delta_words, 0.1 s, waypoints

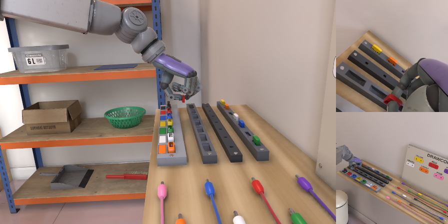R 31 167 668, 3 100 0, 100 -3 -6, 0, tips 17 40 102, 19 59 104, 6 34 77, -8 30 69, -17 31 62. Base. Camera 212, -1 28 96, 100 5 0

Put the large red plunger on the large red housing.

R left 39 down 5 away 12 tipaway 0 open 1t501501500i500499499m500500500r500500499l500500501 B499500500
